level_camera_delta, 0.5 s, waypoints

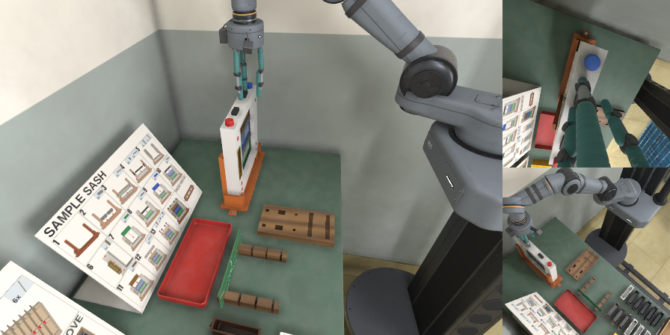R -23 394 847, 0 100 0, 68 0 74, 51. Base. Camera 1468, -2 64 77, 100 3 0

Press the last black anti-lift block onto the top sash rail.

R503465499500500500500 B500500500
